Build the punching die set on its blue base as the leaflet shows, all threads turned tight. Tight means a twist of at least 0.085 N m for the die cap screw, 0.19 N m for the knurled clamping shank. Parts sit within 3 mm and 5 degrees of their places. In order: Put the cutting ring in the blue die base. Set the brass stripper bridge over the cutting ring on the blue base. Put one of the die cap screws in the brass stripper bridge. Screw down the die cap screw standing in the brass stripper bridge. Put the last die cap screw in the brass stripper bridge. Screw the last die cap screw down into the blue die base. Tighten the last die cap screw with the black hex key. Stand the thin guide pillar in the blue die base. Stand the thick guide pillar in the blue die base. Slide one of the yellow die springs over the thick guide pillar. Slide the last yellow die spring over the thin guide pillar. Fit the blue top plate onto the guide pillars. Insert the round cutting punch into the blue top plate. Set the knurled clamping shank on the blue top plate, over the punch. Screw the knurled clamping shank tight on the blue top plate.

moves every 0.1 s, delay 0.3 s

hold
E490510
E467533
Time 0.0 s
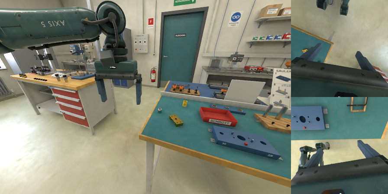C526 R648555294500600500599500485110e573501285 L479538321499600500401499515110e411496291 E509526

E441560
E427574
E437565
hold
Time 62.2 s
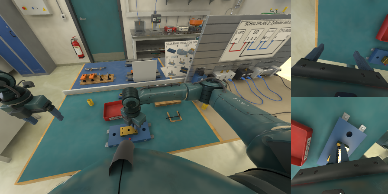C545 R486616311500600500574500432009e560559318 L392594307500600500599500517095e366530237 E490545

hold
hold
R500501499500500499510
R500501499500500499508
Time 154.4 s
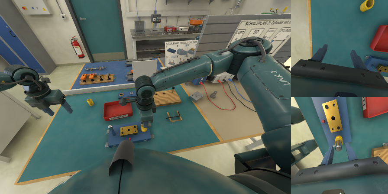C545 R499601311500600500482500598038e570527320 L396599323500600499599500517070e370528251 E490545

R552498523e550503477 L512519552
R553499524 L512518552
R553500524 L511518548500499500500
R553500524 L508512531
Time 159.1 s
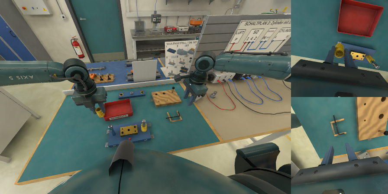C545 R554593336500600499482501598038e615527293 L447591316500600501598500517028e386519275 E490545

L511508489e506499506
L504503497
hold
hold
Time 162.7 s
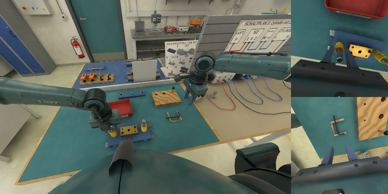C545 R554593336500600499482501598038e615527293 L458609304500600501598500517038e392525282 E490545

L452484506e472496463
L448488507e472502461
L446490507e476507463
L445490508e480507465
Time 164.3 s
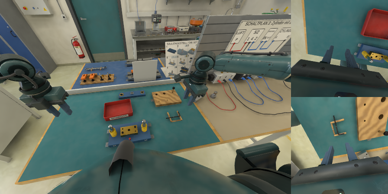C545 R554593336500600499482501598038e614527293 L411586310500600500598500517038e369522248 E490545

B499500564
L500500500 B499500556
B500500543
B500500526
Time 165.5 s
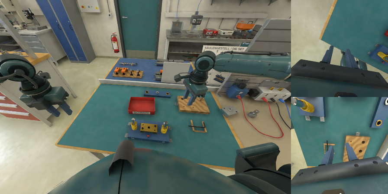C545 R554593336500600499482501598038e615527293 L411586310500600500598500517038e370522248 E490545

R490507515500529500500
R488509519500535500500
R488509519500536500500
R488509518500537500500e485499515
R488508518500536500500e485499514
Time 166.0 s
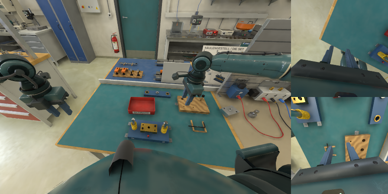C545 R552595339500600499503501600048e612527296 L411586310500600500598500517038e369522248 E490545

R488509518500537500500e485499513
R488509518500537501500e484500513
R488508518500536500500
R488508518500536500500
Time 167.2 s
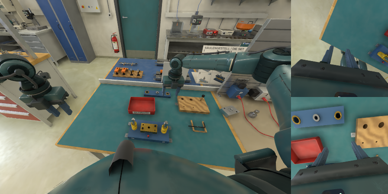C545 R537606362500600500600500495074e590530313 L411586310500600500598500517038e369522248 E490545

R488508518501536500500
R488509518500536500500
R488509518500536500500
R488509518500536500500e474508507
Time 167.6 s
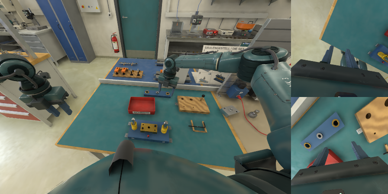C545 R532610369500600500584500446074e581532317 L411586310500600500598500517038e370522248 E490545

R488508518501536500500e473508506
R488509518501537500500e472509504
R488510518500536501500e469514504
R489510517500534501500e469515502
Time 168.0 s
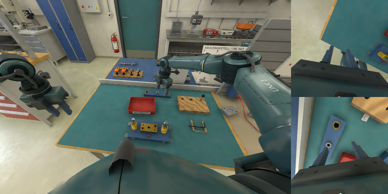C545 R527614377500600499546499411074e571536320 L411586310500600500598500517038e369522248 E490545

R493507511500521500500e478510500
hold
R500499501501501500500
R501499500
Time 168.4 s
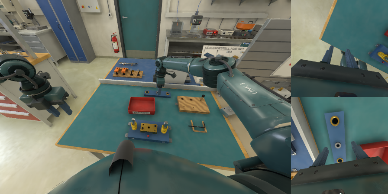C545 R522617384500600499495499400074e558541322 L411586310500600500598500517038e369522248 E490545

hold
R500501500
R500504500
R500509500500499500500
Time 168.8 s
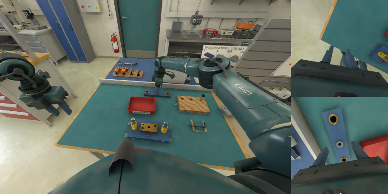C545 R521618385500600500488500401074e556542322 L411585310500600500598500517038e369522248 E490545

R500514500
R500517499
R500517499
R500514500
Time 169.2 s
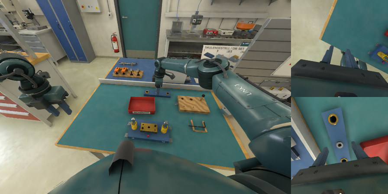C545 R522619385500600500488500401074e556543322 L411585310500600500598500517038e369522248 E490545

R500509500
hold
R500500500
R500500500500500499460
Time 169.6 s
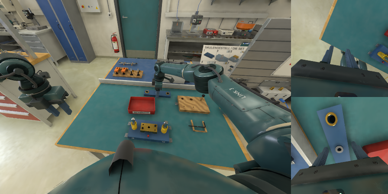C545 R522626385500600500489500401074e553547321 L411585310500600500598500517038e369522248 E490545

R500500500500500499460
R500500500500500500460
R501500500500500500460
R501500500500500500490
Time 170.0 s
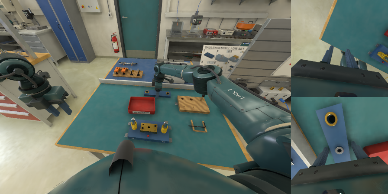C545 R521627385500600500489500401068e553548321 L411585310500600500598500517038e369522248 E490545

R501500500500500500490
R501500500500500500490
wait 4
R500482498500497500500
R500464495500494500500
R497450491501489501500
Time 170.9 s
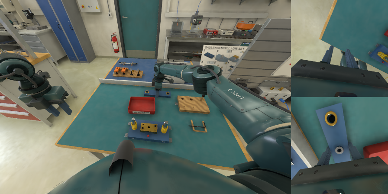C545 R521627385500600500489500401054e553548321 L411585310500600500598500517038e370522248 E490545

R495446484501483500500e525463500 Le500500501
R494460478501477500500e525466497
R495474475500474500500
R495484472499473500500
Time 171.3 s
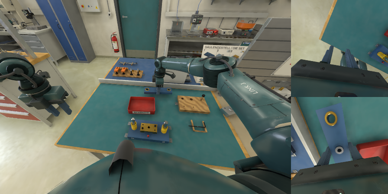C545 R521615381500600500501500400054e560541321 L411585310500600500598500517038e369522248 E490545

R494482474500472500500
R494482473501472500500
R494483473501472500500
R495484473500473500500e514489495
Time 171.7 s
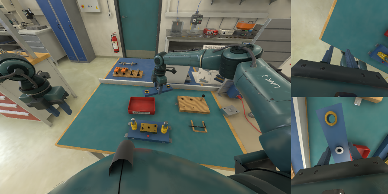C545 R519607371500600500538500408054e569531320 L411586310500600500598500517038e369522248 E490545

R495484474500473500500e511490496
R495484473500473500500e509488496
R495484473500473500500e508489496
R495484473500472500500e508492496
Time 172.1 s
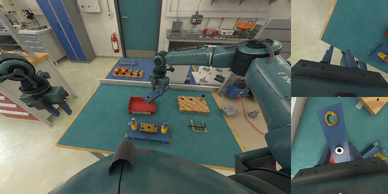C545 R517602360500600500572500431054e576528318 L411586310500600500598500517038e369522248 E490545

R495485473500473500500e508493496
R495485473500473500500e507492496
R495486472500473500500e504493497
R495488473500473500500e504495497
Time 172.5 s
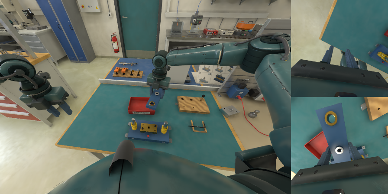C545 R515597349500600500594500465054e580524316 L411586310500600500598500517038e369522248 E490545

R495490473500473500500e502496498
R495491473500473500500e502495498
R495493472500473500500e500497499
R495494473500473500500e501497499
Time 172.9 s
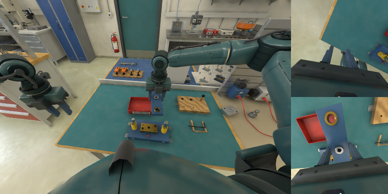C545 R513594338500600500600500505054e583522315 L411586310500600500598500517038e369522248 E490545

R495495473500472500500e500496499
R495496473500473500500e498498500
R495496473500473500500e498497500
R495496473500473500500e496499501
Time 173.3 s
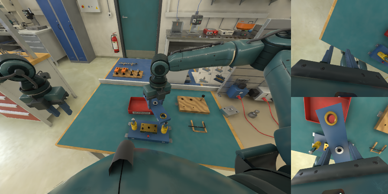C545 R511593327500600500590500545054e584521314 L411586310500600500598500517038e369523248 E490545

R496496473500473500500e496499501
R495496473500473500500e494497501
R495496473500473500500e493495501
R495495473500473500500e492497502
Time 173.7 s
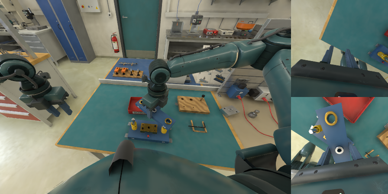C545 R509593315500600500565500576054e583521315 L411586310500600500598500517038e369523248 E490545

R496496474500474500500e491498502
R497502479500479500500e491501503
R498507486500486500500e493504503
R498504493e496503502
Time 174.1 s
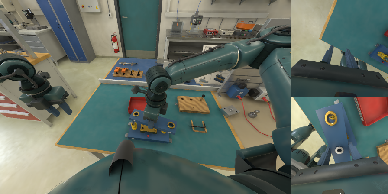C545 R507593304500600500529500596054e580520316 L411586310500600500598500517038e369523248 E490545

R500499497500498500500e499501500
Re501499499
hold
R499496501
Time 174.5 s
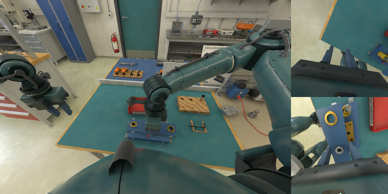C545 R506596299500600500512500599054e577522317 L411586310500600500598500517038e369522248 E490545

R498497509e500497499
R496498517e501500500
R496498522e501502500
R496498522e500501500
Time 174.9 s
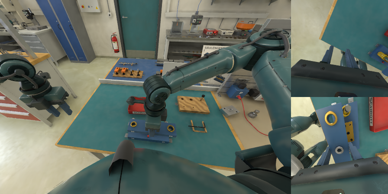C545 R506596300500600500512500599054e577522317 L411586310500600500598500517038e369522248 E490545

R497500517e499500500
R497501511501499501500e498500500
R499503505e498501500
R500506502e498503500
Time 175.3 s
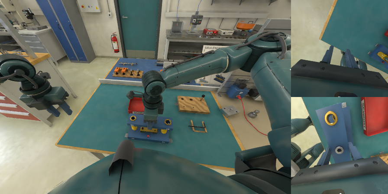C545 R505597309500600500512500599054e577523317 L411586310500600500598500517038e369522248 E490545

R500510500e497506501
R500511499e497507501
R500512499e497508502
R500512499e497508502 Le501496501
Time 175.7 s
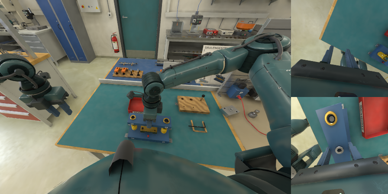C545 R504601311499600500511500599054e576524318 L411586310500600500598500517038e369522248 E490545

R500509500500500500500e498504501
R500506500e498504501 Le500501499
R499500500e499499500
hold
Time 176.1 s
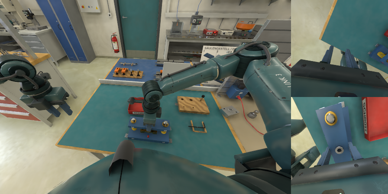C545 R504609311499600500511500599054e575529319 L411586310500600500598500517038e369522248 E490545

hold
hold
R500504499500500500511
hold
hold
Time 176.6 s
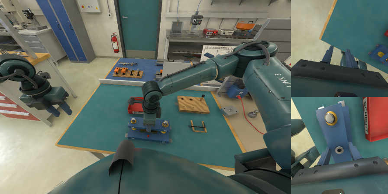C545 R504609311500600500511500599054e575529319 L411586310500600500598500517038e369522248 E490545

hold
hold
hold
R500484500
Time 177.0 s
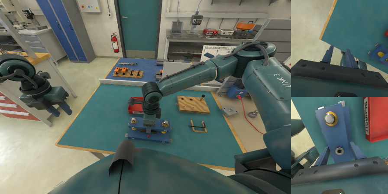C545 R504610311500600500511500599065e575529319 L411586310500600500598500517038e370522248 E490545

R503468502500500500469
R517464511
R533471519
R544480525
R548488528e545496476
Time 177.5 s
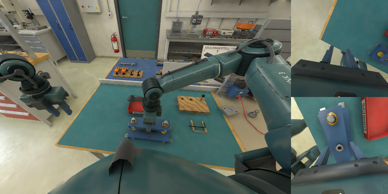C545 R505603311500600500511500599065e576526318 L411586310500600500598500517038e370522248 E490545

R549496530e542500475
R550502530e535504476
R550507529500499499500
R550509529
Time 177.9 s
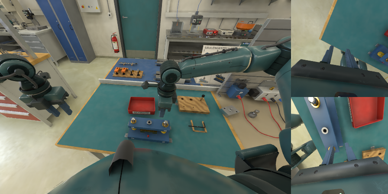C545 R521594321499600500511500599034e594523310 L411586310500600500598500517038e369522248 E490545

R550509530
R549509529
R550509529
R549509529501499500500e512505487
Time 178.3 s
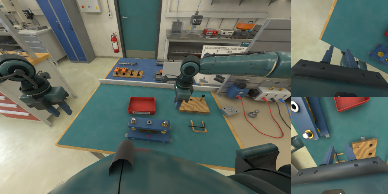C545 R542596333499600500510501599034e608526300 L411586310500600500598500517038e369522248 E490545

R550509530e508504491
R549509529e505504494
R549509529e501504499
R549508530
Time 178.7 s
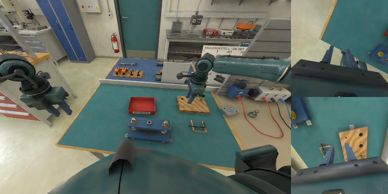C545 R563600345499600500510500600034e615530293 L411586310500600500598500517038e369522248 E490545

R549510529
R545512527
R528509517
R510503506501499499500
